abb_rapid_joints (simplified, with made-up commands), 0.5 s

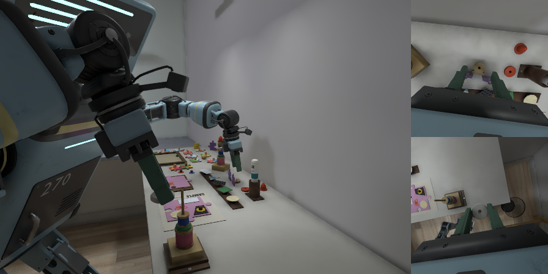R joints 125 61 -62 124 94 -98 40, 465 -254 229, 34 15 -93, 40 -92 0, 35. L joints 141 55 -116 91 -88 74 50, 587 382 70, 17 5 -98, 27 -96 -1, 54. Torso joints 334. Base. Camera 568 -563 359, -12 98 -17, 99 12 -2
T_ROB_R: MoveAbsJ [124.8,60.7,-62.3,123.7,93.9,-97.6,39.7], v10, fine, tool0;
T_ROB_R: g_MoveTo 34.6;
T_ROB_L: MoveAbsJ [140.8,55.3,-115.6,91.2,-87.5,73.7,50.3], v10, fine, tool0;
T_ROB_L: g_MoveTo 53.8;
Set_torso [334.1];
Set_base [0.0,0.0,0.0];

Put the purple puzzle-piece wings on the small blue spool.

T_ROB_R: g_MoveTo 30.7;
T_ROB_L: MoveAbsJ [135.9,55.1,-116.0,91.3,-90.3,68.6,50.0], v100, fine, tool0;
T_ROB_L: g_MoveTo 46.0;
